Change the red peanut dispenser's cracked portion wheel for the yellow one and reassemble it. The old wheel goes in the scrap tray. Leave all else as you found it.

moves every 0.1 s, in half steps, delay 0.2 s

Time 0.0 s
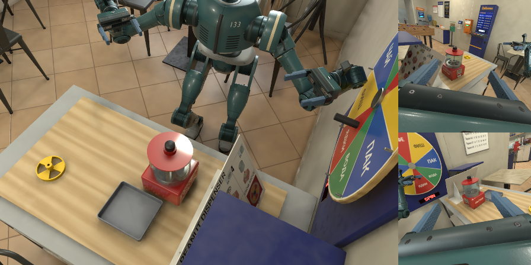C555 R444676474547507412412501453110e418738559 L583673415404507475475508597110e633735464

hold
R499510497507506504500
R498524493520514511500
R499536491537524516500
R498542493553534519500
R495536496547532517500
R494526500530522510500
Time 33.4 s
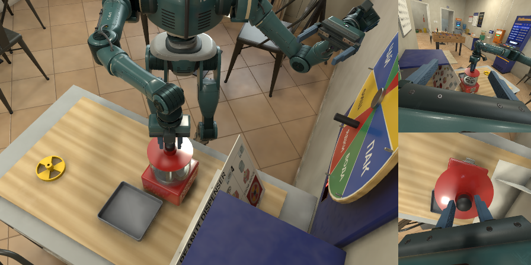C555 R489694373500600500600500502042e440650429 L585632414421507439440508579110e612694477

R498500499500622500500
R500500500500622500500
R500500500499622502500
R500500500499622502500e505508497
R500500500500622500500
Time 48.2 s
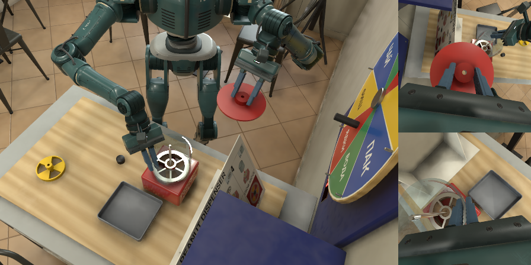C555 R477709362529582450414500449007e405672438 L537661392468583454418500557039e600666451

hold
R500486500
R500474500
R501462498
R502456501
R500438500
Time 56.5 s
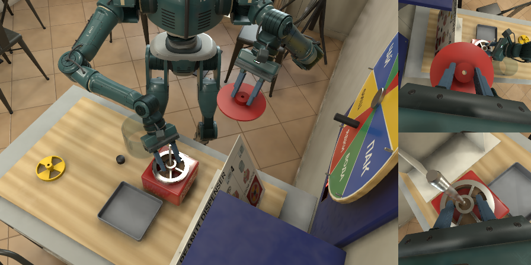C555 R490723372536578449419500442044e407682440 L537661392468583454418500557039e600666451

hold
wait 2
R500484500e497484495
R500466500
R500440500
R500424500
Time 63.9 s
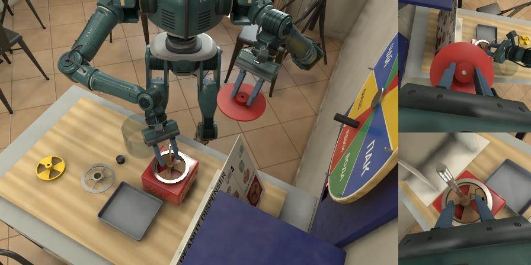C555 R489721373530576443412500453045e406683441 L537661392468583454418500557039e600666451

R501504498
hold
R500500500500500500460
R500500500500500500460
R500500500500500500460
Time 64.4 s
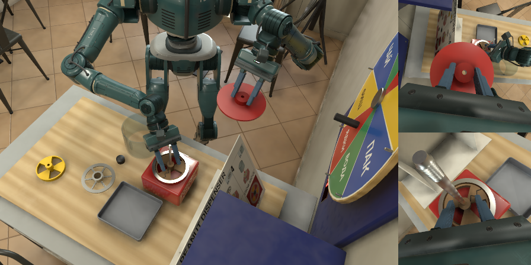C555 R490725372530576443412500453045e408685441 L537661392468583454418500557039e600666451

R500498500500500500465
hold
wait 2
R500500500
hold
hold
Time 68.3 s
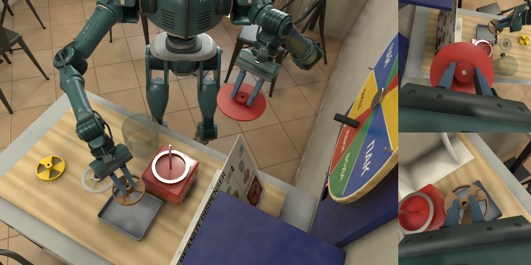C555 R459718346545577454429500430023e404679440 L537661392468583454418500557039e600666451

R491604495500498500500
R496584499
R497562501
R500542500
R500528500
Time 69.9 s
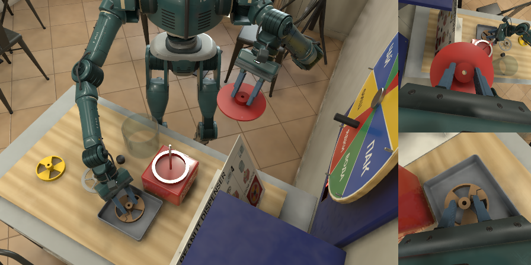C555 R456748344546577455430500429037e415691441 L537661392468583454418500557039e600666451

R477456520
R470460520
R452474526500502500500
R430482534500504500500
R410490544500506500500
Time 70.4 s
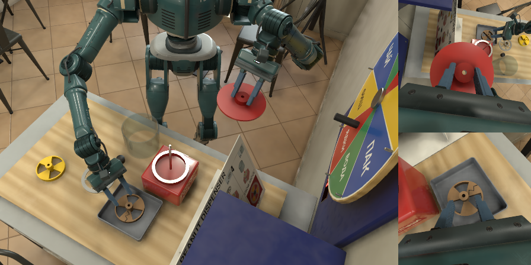C555 R450739349546577455430500429045e404689444 L537661392468583454418500557039e600666451

R399492547501506498500
R394496548501506498500
R396496548500504500500
R396498548500504500500
R394498548500506500500
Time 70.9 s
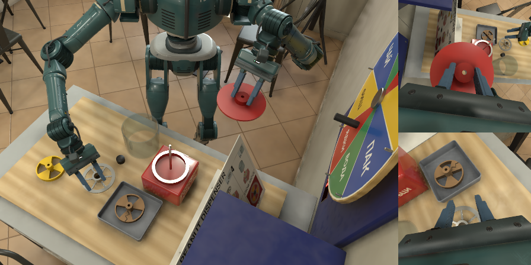C555 R426737360543577452426500433045e386686458 L537661392468583454418500557039e600666451

R393498550500506500500
R395498550500506500500
R394498548500506500500
R394498548500506500500
R401500546500506500500
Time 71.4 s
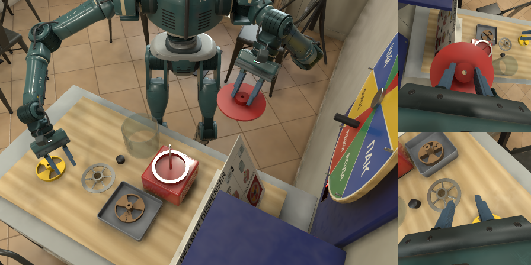C555 R398736374540576450423499437045e373681474 L537661392468583454418500557039e600666451

R411504541500506500500
R434510527
R460514514502502501500
R484510503
R496504501
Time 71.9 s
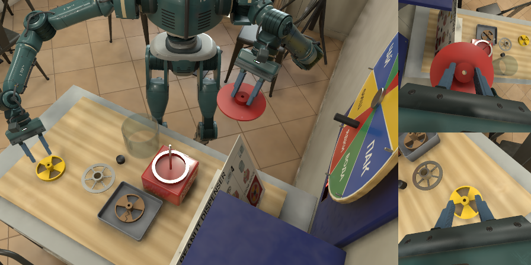C555 R376737383538576448420499440045e368676483 L537661392468583454418500557039e600666451

hold
hold
R511518497
R521534492
R525542489
R519538487
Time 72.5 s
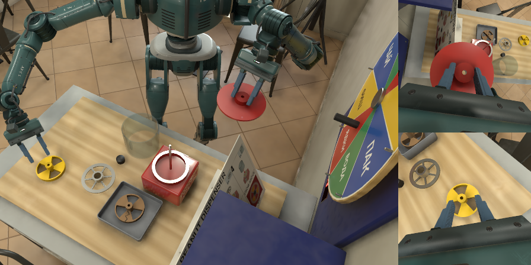C555 R375739383538577448420499440045e368677483 L537661392468583454418500557039e600666451

R514534490
R509524490
R504512495
hold
hold
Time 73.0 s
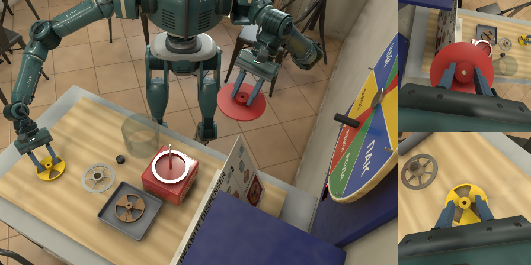C555 R380748380538577448420499440045e371683479 L537661392468583454418500557039e600666451

R500500500500500500460
R500500500500500500460
R500500500500500500460
R500500500500500500467
hold
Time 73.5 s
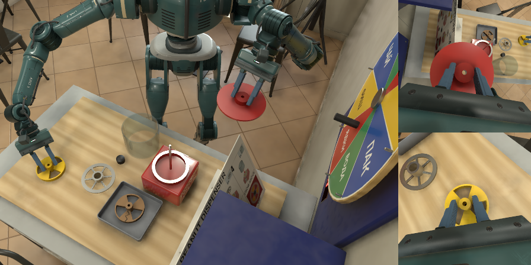C555 R380749380538577448420499440029e371684479 L537661392468583454418500557039e600666451

hold
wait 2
R504482499
R511462499
R528438497500502500500
R548426495
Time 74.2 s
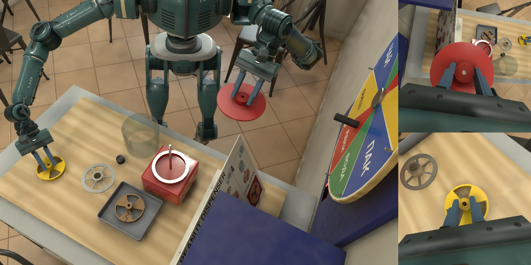C555 R380748380538577448420500440022e371683479 L537661392468583454418500557039e600666451

R561416493498502499500
R569412495
R573410494501502498500
R574412492501504498500
R576414493
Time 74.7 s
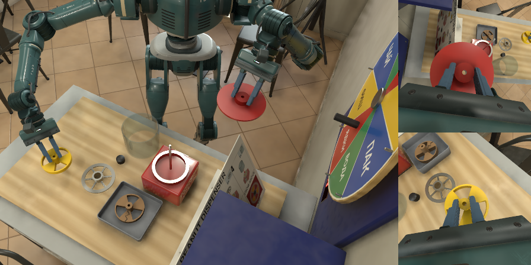C555 R393729379537576447419499442022e367674482 L537661392468583454418500557039e600666451

R578416494500502500500
R582416493500502500500
R583420491500504500500
R587424492e518494457
R588428493501504498500
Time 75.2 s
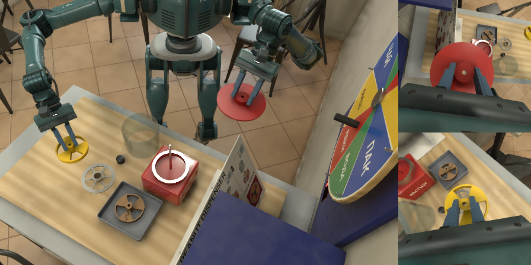C555 R413706378535577447417499444022e369671477 L537661392468583454418500557039e600666451

R593434492
R599440492498504499500
R603450494
R607458493500504500500
R610468492500504500500
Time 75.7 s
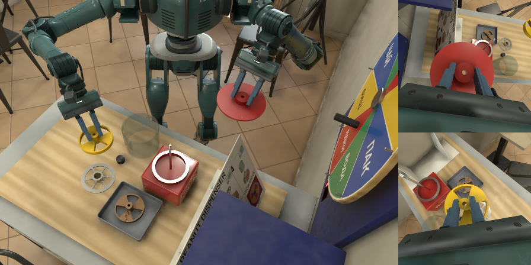C555 R437688376534577445415500447022e376670463 L537661392468583454418500557039e600666451

R612478492500504500500
R612488492500504500500
R612494492500504500500
R609502493498504499500
R602510495
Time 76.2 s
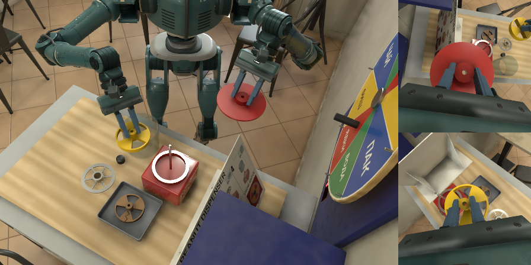C555 R466681374532577444413500450022e393670445 L537661392468583454418500557039e600666451

R579514496498502499500
R551518498500502500500
R525522500
R508524501
R500524500
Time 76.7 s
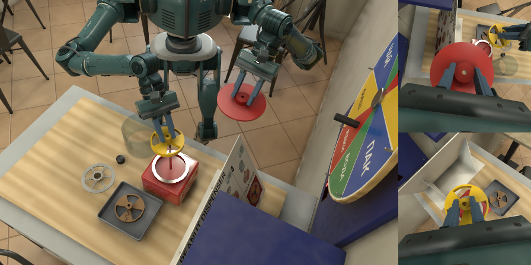C555 R489683372530576443412499453022e411670435 L537661392468583454418500557039e600666451

R498520499
R497516501
hold
hold
hold
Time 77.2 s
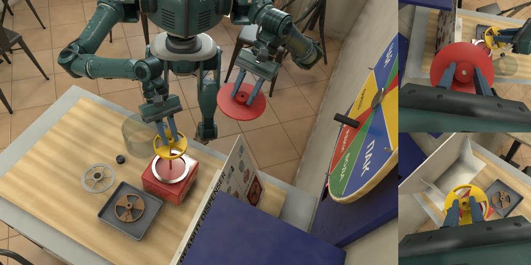C555 R490687372531575442412499453022e411672435 L537661393468583454418500557039e600666451

R498506499
R498498499
R498500499
R498504499
R499508502
R500512500
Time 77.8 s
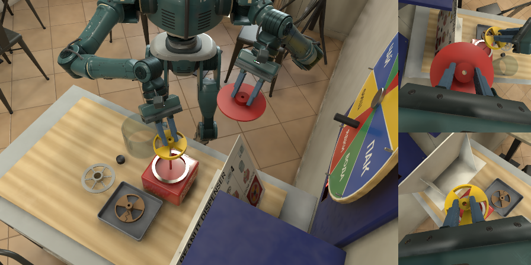C555 R490687372530577443412499453022e411672435 L537661392468583454418500557039e600666451

R500508500
R500504500
R500500500
hold
R500502500
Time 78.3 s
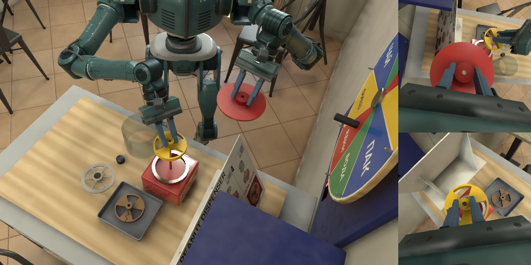C555 R490689372530576443412499453022e411673436 L537661392468583454418500557039e600666451

R500520500
R500542500
R500566500
R500580500
R500588500
R500586500
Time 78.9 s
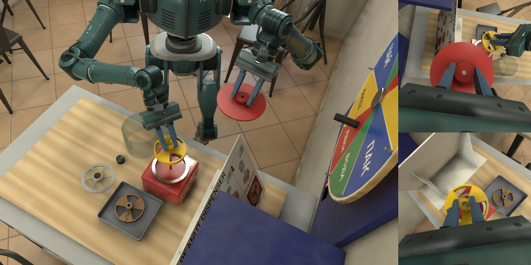C555 R490697372530577443412499453022e410677437 L537661392468583454418500557039e600666451

R500578500
R500564500
R500548500e500514506
R500536500
R500528500
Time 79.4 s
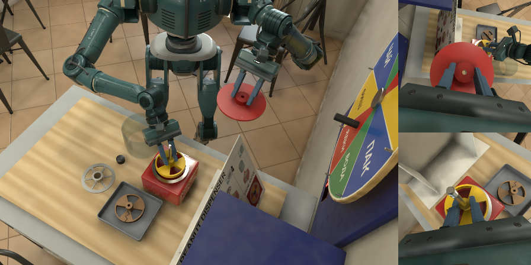C555 R490718372530576443412499453022e409686441 L537661392468583454418500557039e600666451

R499524502
R499514502
hold
hold
hold
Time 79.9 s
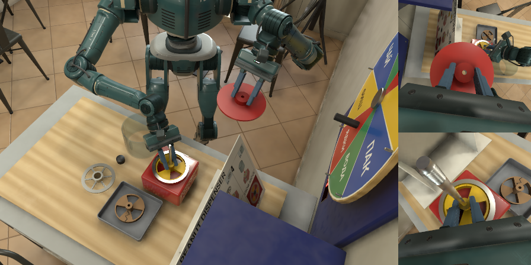C555 R490724372530576443412499453022e409688442 L537661392468583454418500557039e600666451

R500504500
R500500500502500501515
hold
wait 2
R499496502
R494480511
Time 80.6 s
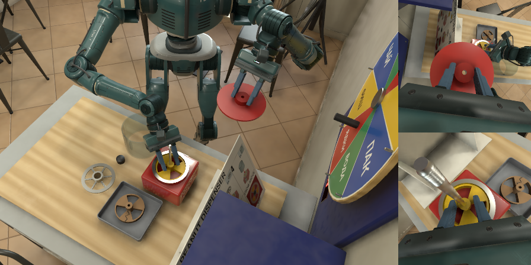C555 R490724372530577443412500453037e409688442 L537661392468583454418500557039e600666451

R489462520498500499523
R484454522
R481458521500502500500
R463466524502504501500
R441470527502506501500
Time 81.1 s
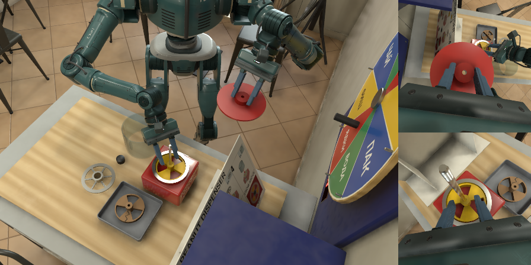C555 R488718375530576443412499452046e406686442 L537661392468583454418500557039e600666451

R419474530502510501500
R406480530500512500500
R399494526500512500500
R395506520502512501500
R397522513502512501500e435480563
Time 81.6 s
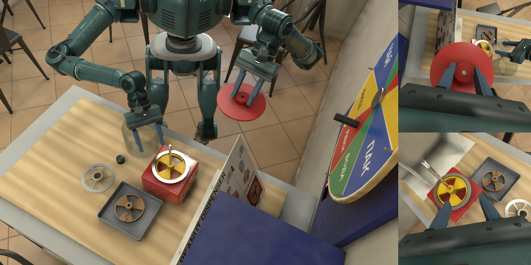C555 R471710382526576441409499459060e392682450 L537661392468583454418500557039e600666451

R401538506502512501500e444482562
R406554497502510501500
R411562490500510500500
R416568485500510500500
R421570483502510501500
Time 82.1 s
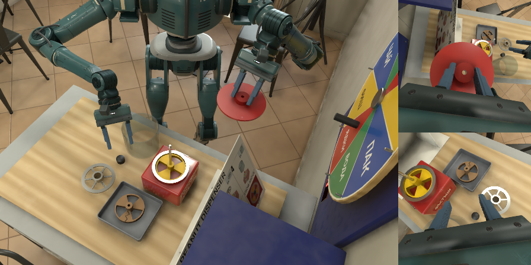C555 R445717385520577440405500469060e376678466 L537661392468583454418500557039e600666451

R430570482502508501500
R439566482500508500500
R457554484
R475540488499502502500
R492520493
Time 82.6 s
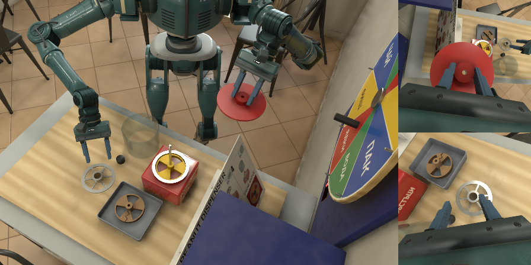C555 R425735380515578439403500476060e373680473 L537661392468583454418500557039e600666451

hold
R498500499500502500500
hold
R500500500
R501502498
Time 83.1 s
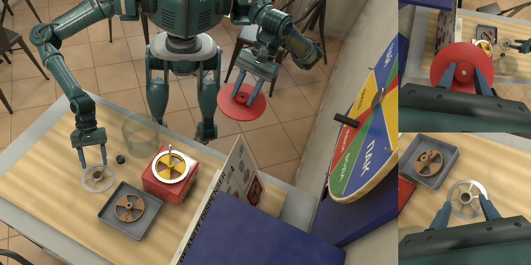C555 R422740379514578438403500478060e373682473 L537661392468583454418500557039e600666451

R503516490
R504534482
R507544479
R505540478
R503532484e516512484
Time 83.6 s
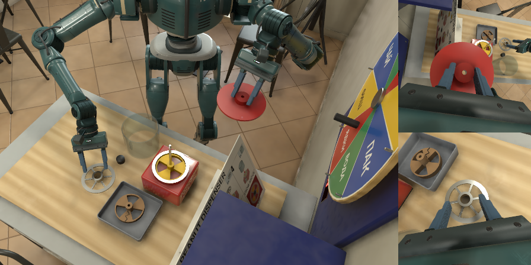C555 R422745376514578439402500478060e375684471 L537661392468583454418500557039e600666451

R504524489
R502512494
hold
R498500499
R498500499500500500460
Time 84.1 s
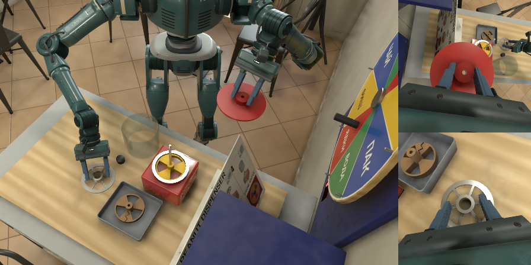C555 R423752373514578438402500478060e379687468 L537661392468583454418500557039e600666451

R500500500500500500460
R500500500500500500460
R500500500500500500460
R500500500500500500460
R500500500500500500490
R500500500500500500490
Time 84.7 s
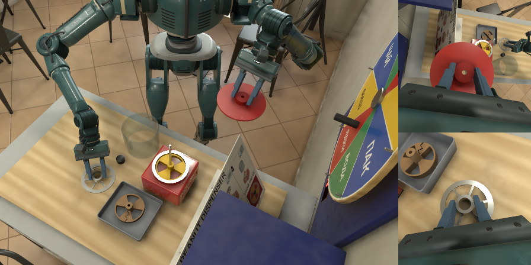C555 R423752372514578438402500478037e379688468 L537661392468583454418500557039e600666451

R500500500500500500490
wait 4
R500478500
R503454499
R511424497500498500500
R519408500500496500500
R528396499500494500500
R537396497500494500500
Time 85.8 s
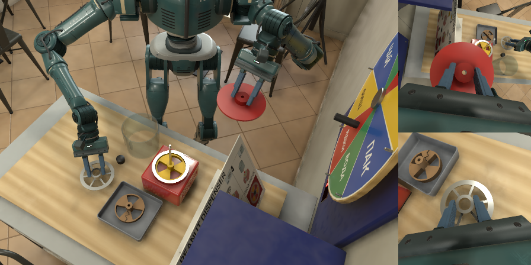C555 R424743372514578439403500477037e377684468 L537661392468583454418500557039e600666451

R545398498500494500500
R551398500500492500500e507470473
R555400499500490500500
R558402498501490498500
R561406499501490498500
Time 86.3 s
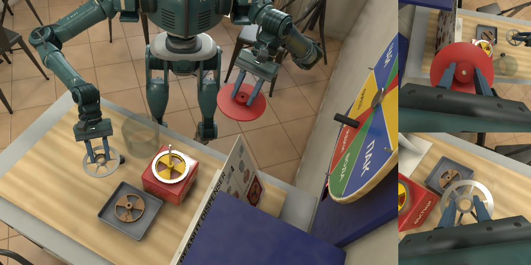C555 R434716372517578439404499472037e377677464 L537661392468583454418500557039e600666451

R564408498500488500500
R570412498500488500500
R578418498500486500500
R590432500498484499500
R599448500498484499500
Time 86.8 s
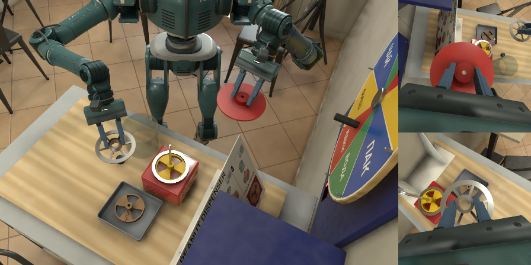C555 R450692372523578442407500462037e385671453 L537661392468583454418500557039e600666451

R605472500500482500500
R609492500500482500500
R603514500500482500500
R588526501499486497500
R556534501499490497500
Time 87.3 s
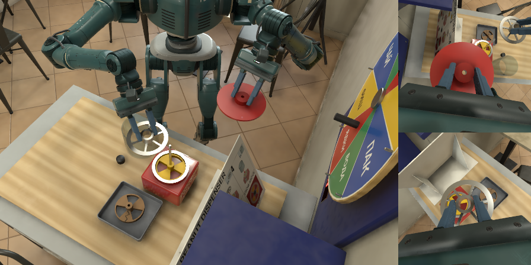C555 R477681372532578446414499448037e401667439 L537661392468583454418500557039e600666451

R527538500
R508548501500498500500
R502562501
R500580500
R498594499
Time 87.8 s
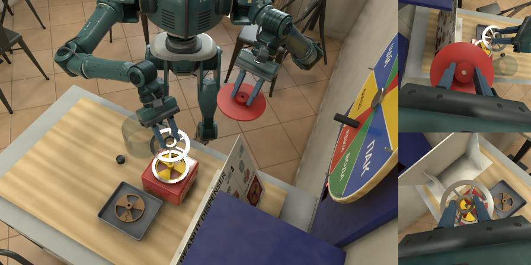C555 R490690372536578449419500442037e409671436 L537661392468583454418500557039e600666451

R497590501e493536515
R499576502e494528513
R500554500
R500538500
R500518500
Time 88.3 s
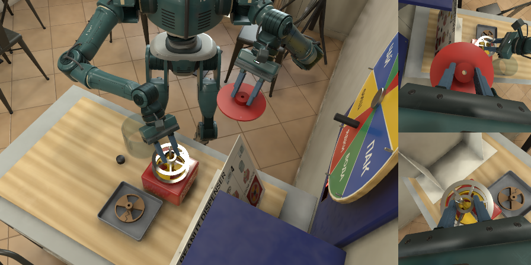C555 R490712372536578448419500442037e407681440 L537661392468583454418500557039e600666451

hold
R499500502
hold
hold
hold
R500502500
